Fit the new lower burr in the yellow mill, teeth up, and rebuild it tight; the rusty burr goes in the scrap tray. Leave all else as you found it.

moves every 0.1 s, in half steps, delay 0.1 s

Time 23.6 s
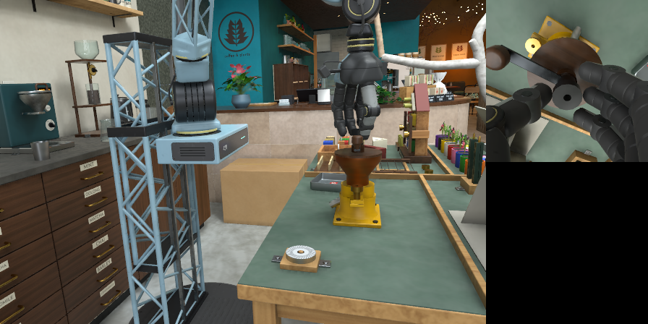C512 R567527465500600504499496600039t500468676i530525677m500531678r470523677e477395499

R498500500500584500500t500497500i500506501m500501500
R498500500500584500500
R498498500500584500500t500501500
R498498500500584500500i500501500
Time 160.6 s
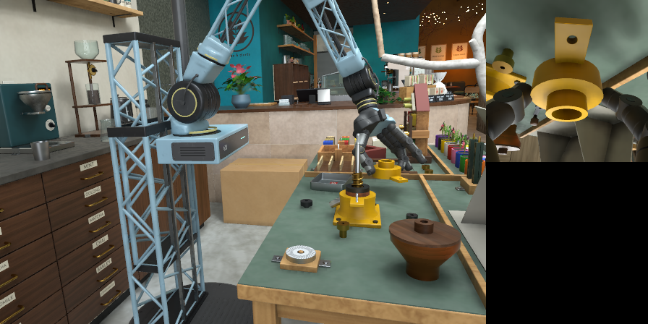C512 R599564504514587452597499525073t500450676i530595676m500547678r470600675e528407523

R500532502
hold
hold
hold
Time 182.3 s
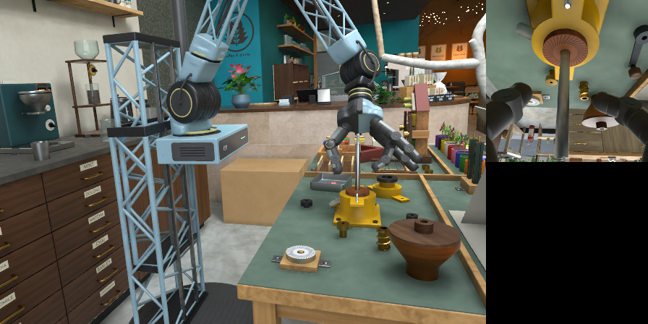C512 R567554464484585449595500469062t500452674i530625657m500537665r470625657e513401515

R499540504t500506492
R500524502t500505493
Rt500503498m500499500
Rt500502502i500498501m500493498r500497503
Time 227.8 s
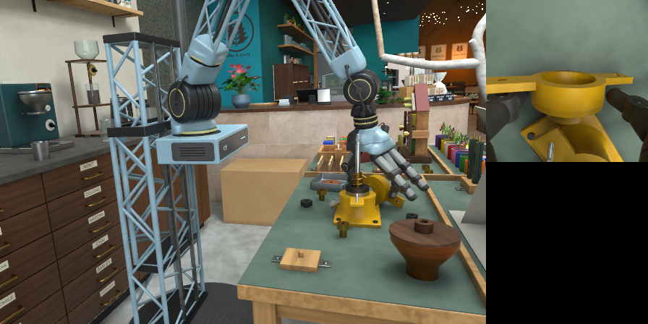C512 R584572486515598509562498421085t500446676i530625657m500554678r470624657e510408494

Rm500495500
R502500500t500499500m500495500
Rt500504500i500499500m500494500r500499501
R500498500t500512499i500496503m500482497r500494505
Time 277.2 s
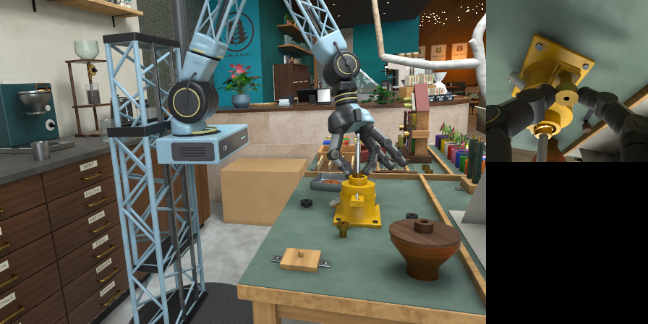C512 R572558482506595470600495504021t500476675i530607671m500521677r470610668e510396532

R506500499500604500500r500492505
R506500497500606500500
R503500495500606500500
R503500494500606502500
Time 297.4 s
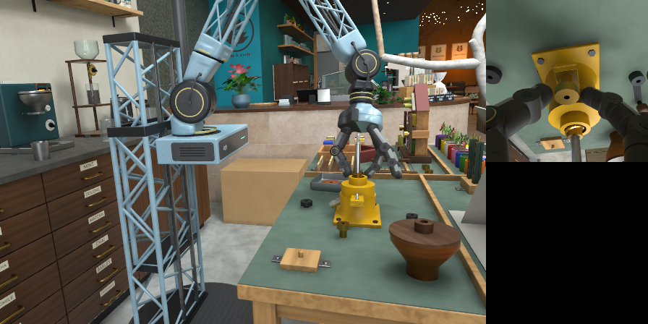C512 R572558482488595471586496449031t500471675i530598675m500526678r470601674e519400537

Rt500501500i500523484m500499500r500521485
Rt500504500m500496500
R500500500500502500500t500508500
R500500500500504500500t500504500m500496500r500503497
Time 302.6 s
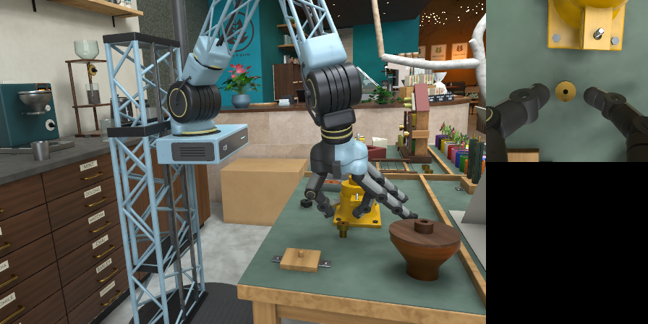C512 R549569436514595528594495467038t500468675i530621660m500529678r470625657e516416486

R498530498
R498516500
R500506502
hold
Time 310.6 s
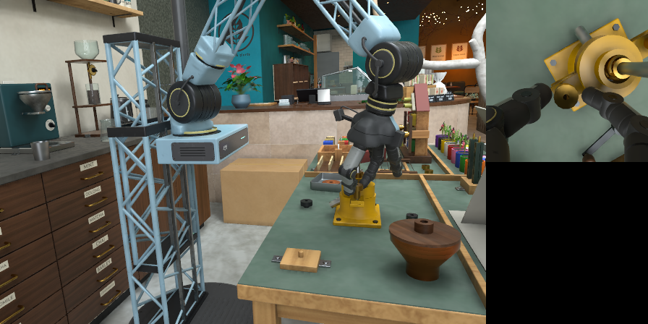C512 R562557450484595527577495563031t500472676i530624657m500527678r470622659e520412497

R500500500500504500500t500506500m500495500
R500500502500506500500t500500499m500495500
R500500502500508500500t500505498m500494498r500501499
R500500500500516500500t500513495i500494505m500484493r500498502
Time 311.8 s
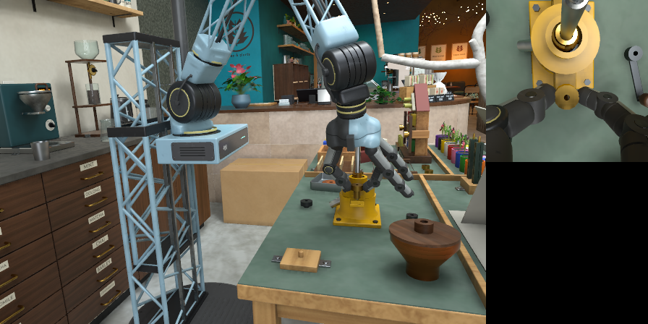C512 R561557449521595524583496445021t500476676i530607670m500520677r470606672e512404503

R497498505500606500500i500492505r500502499e487474552
R497498505498598500500
R497498505498562500500
hold
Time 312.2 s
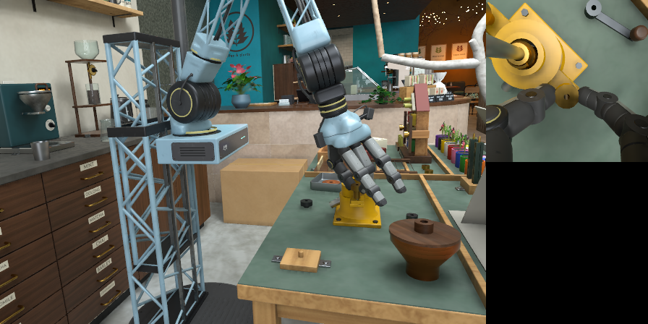C512 R561557450530595506531496405020t500477675i530599675m500521677r470607671e510401511

hold
hold
R502498500500498500500t500509497m500485494
R502498500500494500500t500499500m500499500
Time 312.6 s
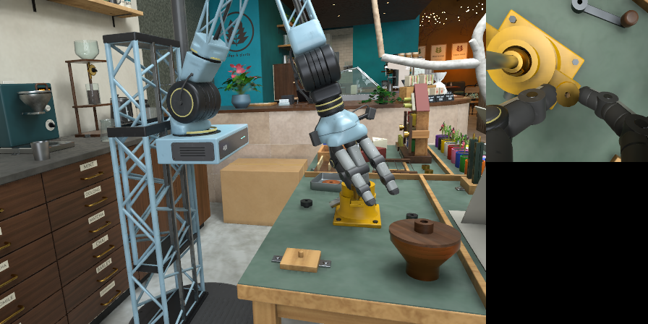C512 R560557450531595502522495402020t500478675i530598675m500521678r470608671e509400512

R502498500500478500500m500501500
R504500497500458498500t500499500
R503502495500434500500t500499500m500500499
R501502496500412500500t500499500
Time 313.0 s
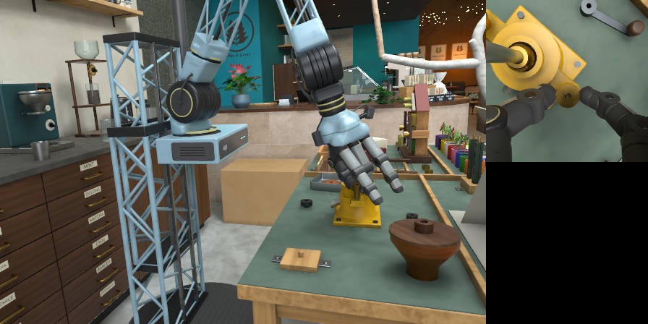C512 R561557450530595509543495410025t500475675i530598675m500524678r470608671e510401508

R503502495502402500500t500496500m500503500
R503502495502400500500e525530462
R504502497500400502500
R506500499500400502500i500510494m500502500r500506496
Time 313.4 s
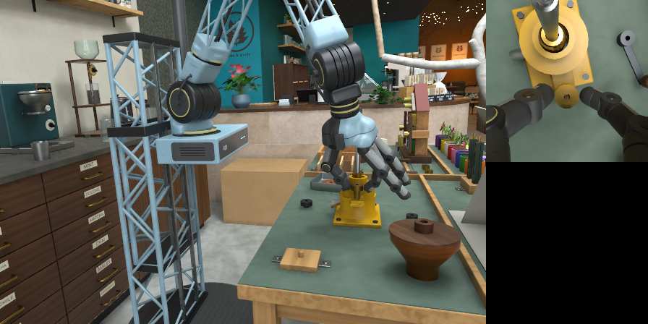C512 R561557449517595527592495460030t500472675i530598675m500526678r470608671e514407500

R504498499500400502500i500515491r500508494
R504500499500400500500i500516490r500508494
R506500503500400500500t500499500i500515490r500508494
R505502503500408502500i500512491r500509492
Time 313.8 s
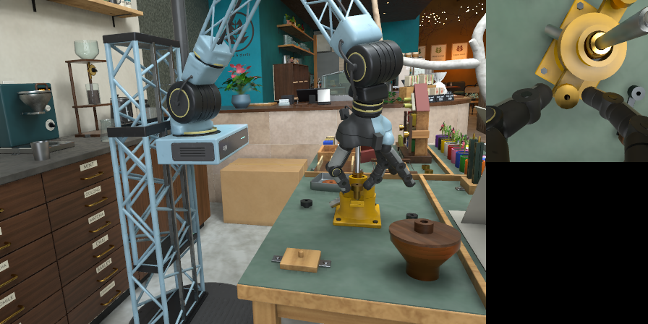C512 R562557449494595531594495533033t500471675i530613666m500527678r470615665e518411496

R504500501500442502500i500508493r500508493
Ri500505496
hold
hold
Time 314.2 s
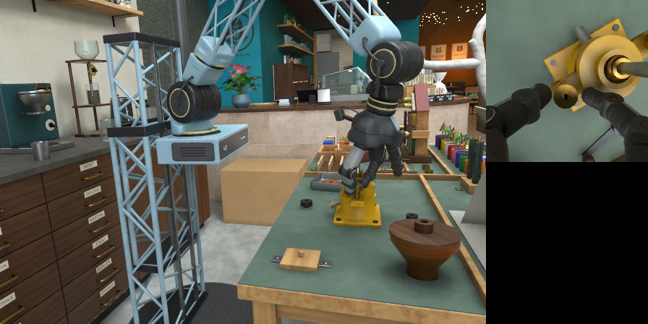C512 R562557450483595527577495564033t500470675i530624658m500527678r470624658e520412496

Rt500501500i500501499m500499500r500501499
R498500500500502500500t500504500m500495500
R498500500500504500500t500508500i500502498e505498505
R500500500500506500500t500504500m500495500
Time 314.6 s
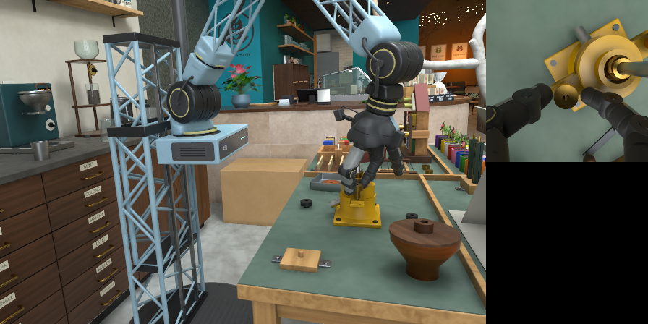C512 R562557449484595527578496562027t500473675i530623659m500524678r470625657e520412497

R502500502500508500500t500504500m500495500
R500500500500516500500t500501500m500499500
R498502498500550498500t500508497i500500499m500490496r500497503
R496502499500586498500t500515495i500497502m500480492r500493506
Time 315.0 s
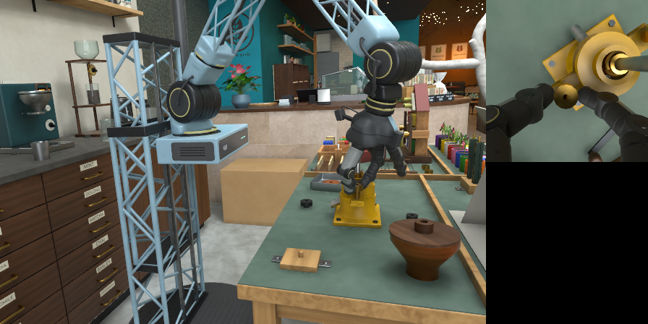C512 R562557450487595528584496554025t500474676i530622659m500522678r470625657e520412497

R494500499500604500500t500520492i500494505m500473488r500493506
R494498499500606500500i500494505r500492506
R494498501500606498500t500519493i500495504m500472488r500492506e475476526
R494498503500606498500t500518493i500496503r500492506
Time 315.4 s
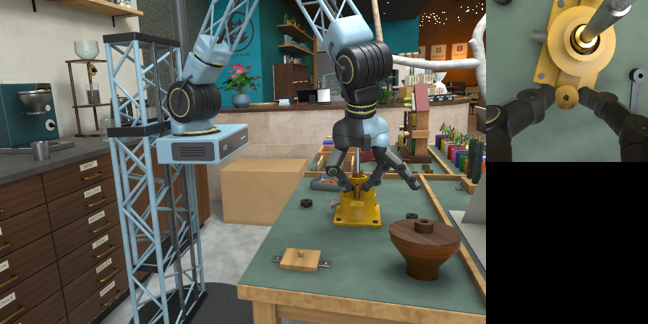C512 R562558449513595528596496472021t500476675i530613667m500520677r470615665e515408499

R494498503500606500500i500496503r500492505
R494498503500606500500r500492505
R495498505500606500500i500498501r500492505
R497498506500598500500r500492505
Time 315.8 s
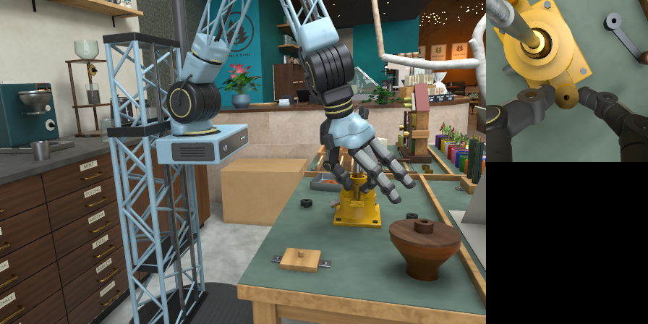C512 R561558450528595514556496417021t500476675i530609670m500520677r470607670e511403505

R497498505498562500500r500492504
Ri500497502r500495502
R502498502500502500500i500495503m500471487r500497501
Rr500496501
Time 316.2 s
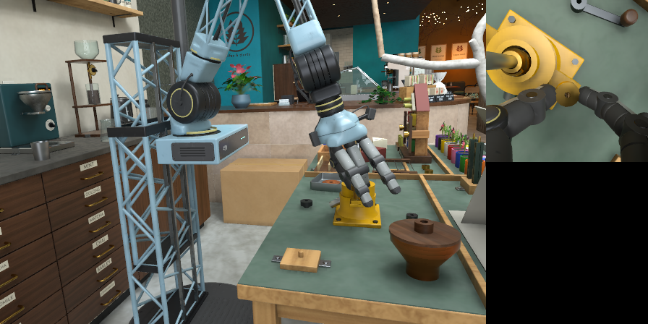C512 R560558450531595502521496402020t500477675i530606672m500521678r470598675e509400512

Rt500512496i500499501m500478491r500498501
R502498500500496500500t500504499i500502499m500492498r500501500
R502496500500492500500t500499500i500503498m500501500
R504498499500478498500i500501499
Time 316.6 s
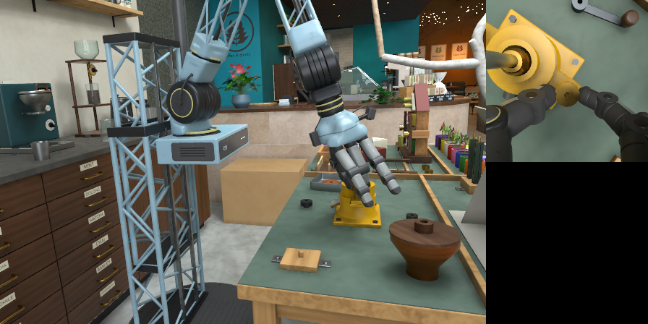C512 R560557450531595503523496403021t500477675i530606672m500522678r470597675e509400512

R504500499500460498500t500499500i500504497
R503502495500432500500t500499500m500500499e514518468
R501502496500410502500t500497500i500506496m500502500
R503502495500402502500t500496500m500503500
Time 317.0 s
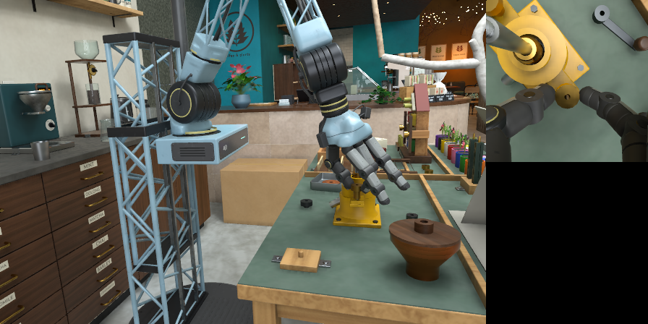C512 R561557450528595514557495418026t500474675i530603674m500524678r470598675e510402508

R503500495502400500500
R504500497502400500500t500498500i500509494m500503500r500509495
R504502499500400502500i500517488r500516490
R504500501500400502500i500515489r500520487e530524484
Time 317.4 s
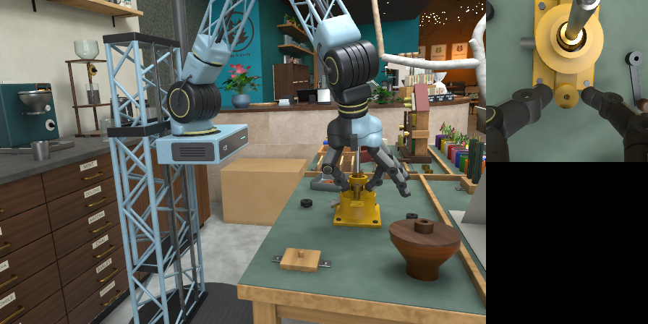C512 R561557449508595530599495487032t500471675i530609669m500527678r470605671e515408498

R506500501500400502500t500499501i500509493r500516489
R506500501500402500500i500505496r500512491
R505502503500408500500i500505496
R502500502500442500500r500504497
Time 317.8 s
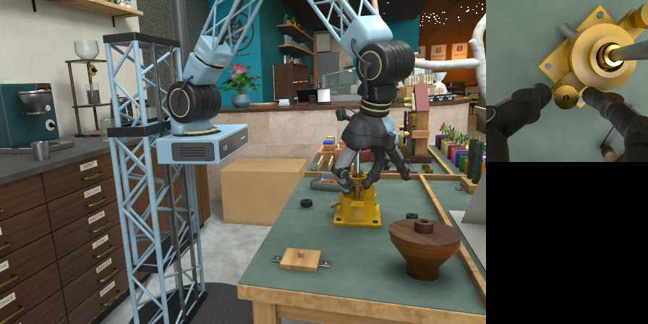C512 R562557450487595528583495556034t500470676i530618663m500527678r470623659e519412496

Ri500505496
Ri500504496
Rr500501499
Ri500504496r500502498
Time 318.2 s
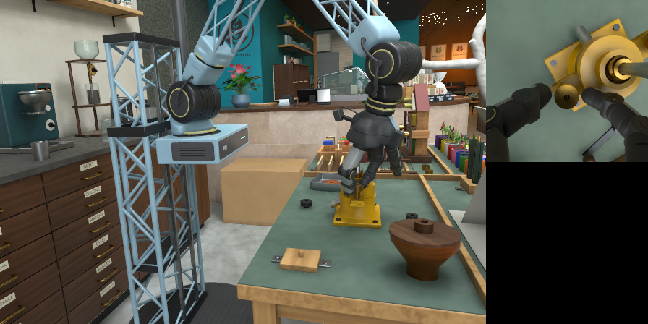C512 R562557450484595527577495563033t500470676i530620661m500527678r470623659e520412496

Ri500503497
Rt500504500i500504496m500497500
Rt500506500m500496500
R500500500500502500500m500496500
R500500500500504500500t500506500m500496500
R500500500500506500500t500500499i500505495m500496500
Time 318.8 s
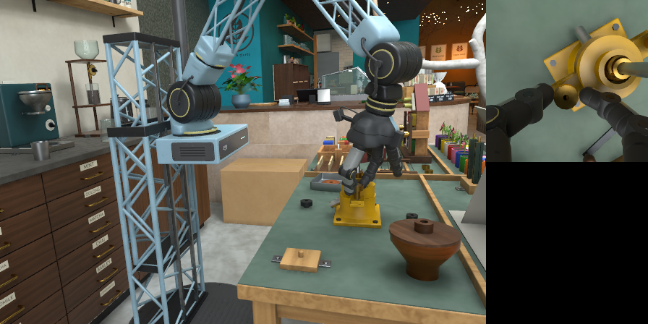C512 R562557450484595527578495562026t500474676i530619662m500523678r470622659e520412496

R500500500500510500500m500496500
R500500500500532500500t500506498i500505496m500495498r500502498
R498500498500570500500t500514496i500502498m500485494r500499501e493492505
R494500499500596500500t500521493i500498502m500476489r500495504
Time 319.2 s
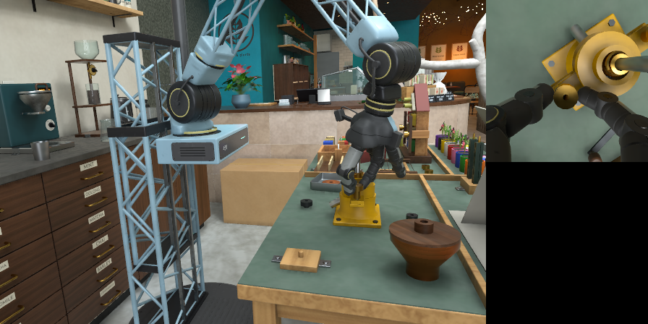C512 R562557450487595529585495553024t500473676i530620661m500521678r470622659e519412496

R494498501500606500500t500521492i500493505m500473488r500492506
R494498501500606498500i500493506r500491507
R496498501500606498500i500493505r500492506
R496498501500606498500i500492505r500492505
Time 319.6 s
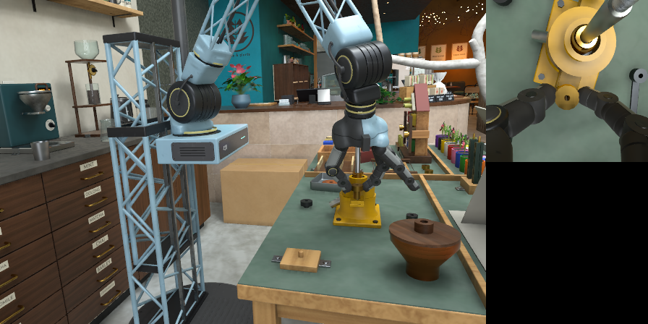C512 R561558450513595528596496472021t500476676i530613667m500521677r470614666e514407500

R496498503500606500500i500492505r500494504
R496498503500606500500i500493504r500495503e485474549
R497498505500606500500i500493504r500494503
R497496505498582500500
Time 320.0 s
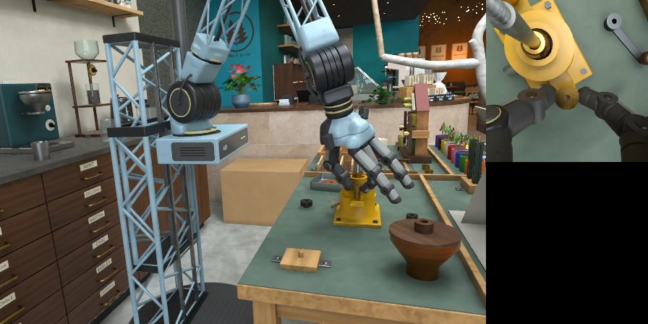C512 R561558450528595514556496417021t500476676i530605672m500521677r470607671e511403506

R498498502498540498500t500519493i500495502m500473488r500495502
Rm500472487r500495502
Rt500517494i500497501r500494503
Ri500496502r500495502
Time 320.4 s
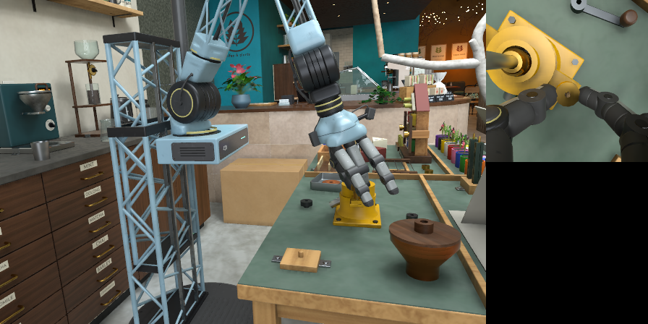C512 R560557450531595502521495402020t500478675i530598675m500521678r470599674e509400512

R502498500500498500500t500509497i500499501m500485494r500499500
R504496499500496500500t500499500i500501499m500499500r500503498
R504498499500484500500i500502499m500501500r500504498
R504500499500468500500t500499500
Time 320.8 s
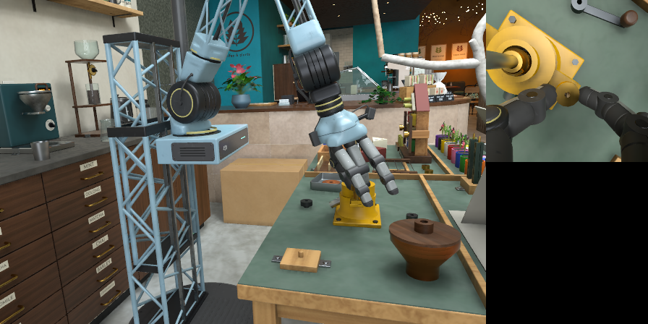C512 R560557450531595502522495403021t500477675i530597676m500522678r470596675e509400512

R502504498500444500500m500500499
R501502496500420500500t500499500m500501500
R503502495500404502500t500496500m500504500e522526457
R503502495500400502500t500496500
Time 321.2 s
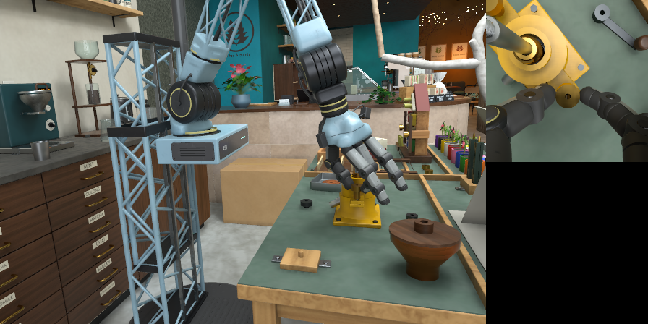C512 R561557450527595516564495423026t500475675i530598675m500524678r470599674e511403505

R506502497502398502500m500502500
R504500497502398500500i500508496m500501500r500508496
R504500499500400500500i500516490r500516491e525526478
R504500501500400500500i500516490r500519488
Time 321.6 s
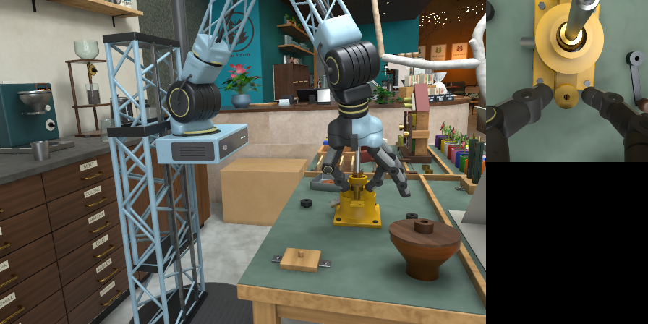C512 R561557449509595530599495487032t500471675i530602673m500527678r470603672e516409498

R506500503500400502500t500499500i500516489r500515489
R504500499500402502500i500512491r500510492
R504500501500424502500i500508493r500507495
R502500502500462500500i500505496
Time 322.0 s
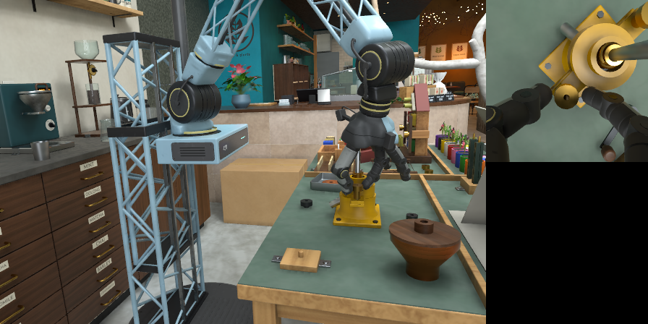C512 R562557449489595529587495550033t500471675i530620661m500527678r470620661e519412496

R500500502
hold
Rr500502498
hold
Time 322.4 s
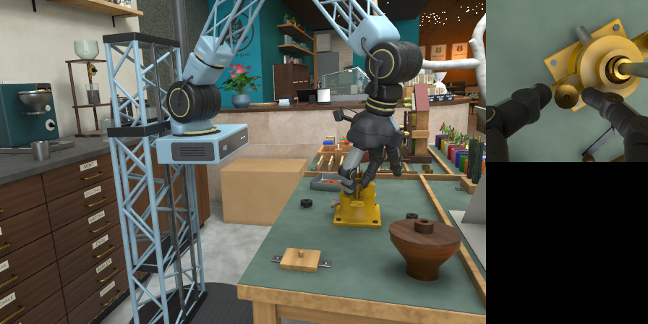C512 R562557450484595527577495564033t500470675i530625657m500527678r470623659e520412496

Rt500501500m500499500r500502498
Rt500504500m500495500
R500500500500502500500t500508500
R500500500500504500500t500504500m500495500
R500500500500506500500t500499500m500495500
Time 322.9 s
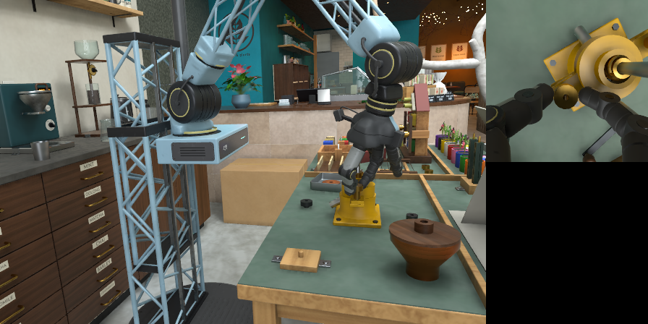C512 R562557450484595527578495563025t500474676i530625657m500523678r470622660e520412496

R500500500500508500500t500503499m500495498
R500500500500516500500t500511496i500497503m500485494r500499500
R496500499500550500500t500519493i500493506m500476489r500496504
R496500499500586500500t500520493i500491507m500474489r500493506e489490508
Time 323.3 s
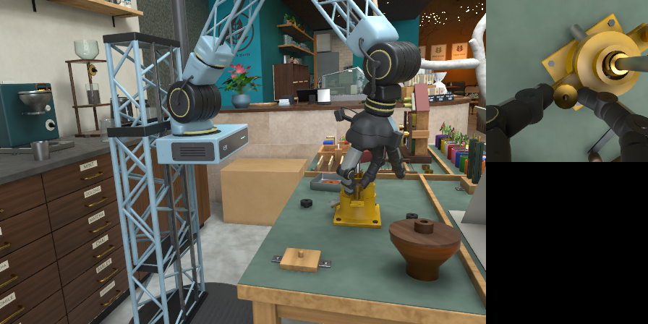C512 R562557450487595529584495554022t500474675i530623658m500520677r470619662e520412496

R494498499500604500500i500490508m500474489r500493505
R494498501500606500500i500493505r500493505
R494498501500606498500i500496502r500493505
R494498501500606498500i500498501m500473488r500493505
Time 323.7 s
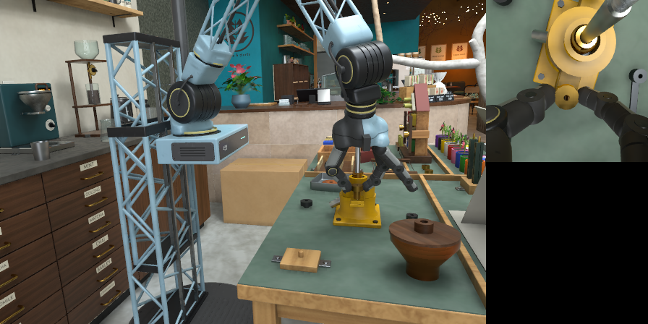C512 R562558449510595530598496482021t500476675i530609669m500520677r470611668e516409498

R494498503500606500500
R494498503500606500500i500503498r500498501
R497498505500606500500r500501499e485472553
R497498505498600500500
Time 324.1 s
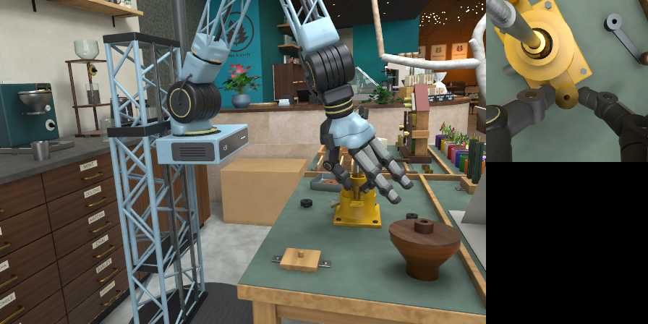C512 R561558450528595514556496417021t500476675i530604673m500520677r470605672e511403505

R497498505498562500500
R500498502500522498500
hold
R502500502500500500500
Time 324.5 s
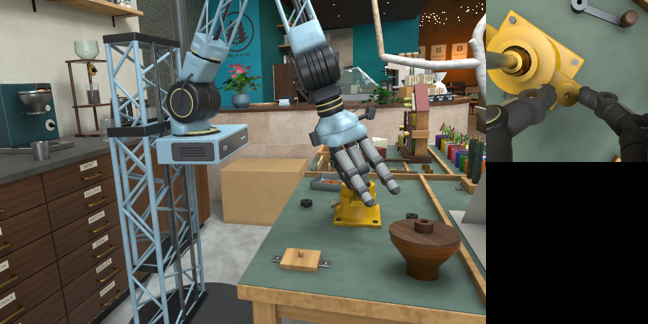C512 R560557450531595503521496402020t500477675i530604673m500521678r470603673e509400512

hold
hold
R502498500500496500500t500512496i500503498m500478491r500504498
R502496500500492500500t500504499i500501499m500492498r500501499
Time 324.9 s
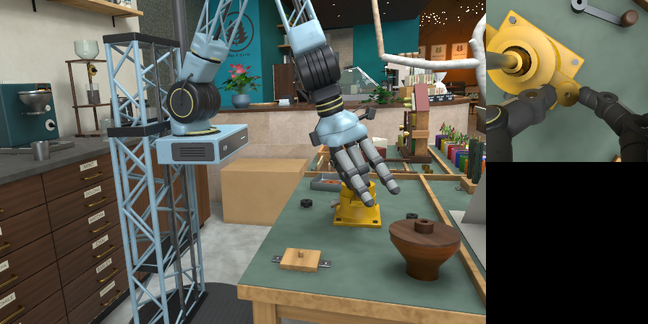C512 R560557450531595503522496403020t500477675i530604673m500521678r470604673e509400512

R502498500500478500500t500499500i500501500m500501500r500499500
R502502500500460500500r500499501
R504502497500432500500i500502499m500500499r500496502
R503502495500412500500t500499500m500500499
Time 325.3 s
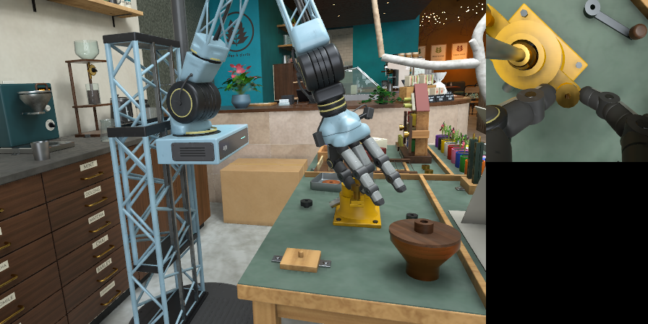C512 R561557450529595511550495413025t500476675i530604673m500524678r470603673e510402508

R503502495500402500500t500497500i500503498m500502500r500503498e522526459
R503500495500400500500t500496500m500504500
R504500497500398500500t500496500
R504502497502400502500t500498500i500501500m500502500
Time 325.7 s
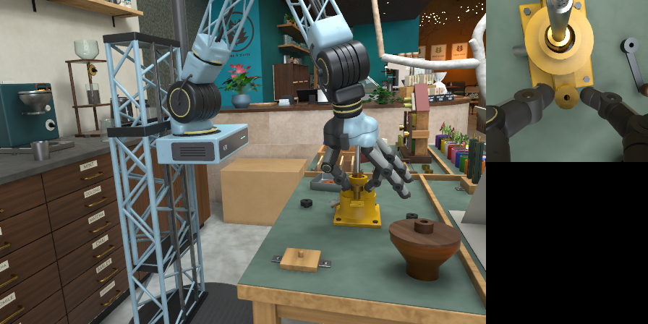C512 R561557450517595526592495460030t500473675i530606671m500526678r470605672e513406502

R504500499500402502500i500507495r500507496
R506502501500402502500i500511492r500513491
R506500501500400500500t500499500i500511491r500513491e526518496
R504500501500408500500i500509493r500509493
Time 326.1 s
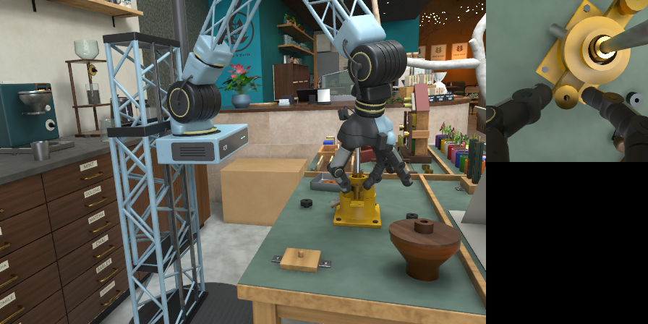C512 R562557449491595530591495542033t500471675i530614666m500527678r470616664e519412496

R505500503500442500500r500506495
Ri500505496
R498500500500498502500i500505496m500501500r500505496
Ri500505496
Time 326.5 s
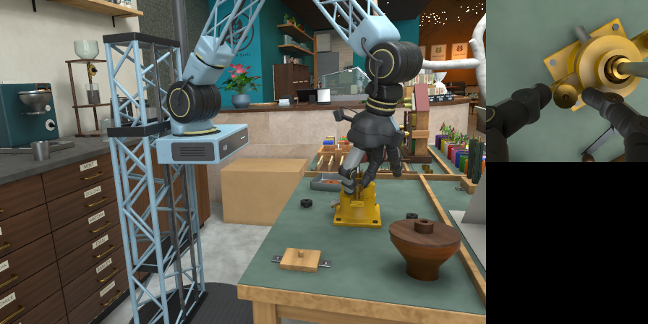C512 R562557450484595527577495564033t500470675i530617664m500527678r470622660e520412497

Ri500505496
Rt500501500i500506494m500499500r500503497
Rt500504500m500496500
R500500500500502500500t500508500
R500500500500504500500t500504500m500496500
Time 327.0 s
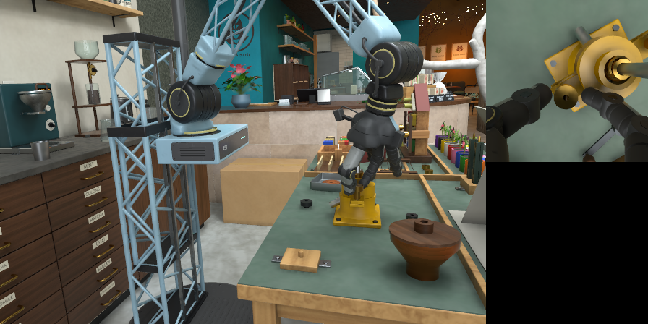C512 R562557450483595527577495563031t500471675i530620661m500526678r470622659e520412497

R500500500500506500500t500498500m500496500
R500500500500508500500m500496500r500503497
R500500500500516500500m500496500
R498500498500550500500t500505499i500505496m500495498r500502498
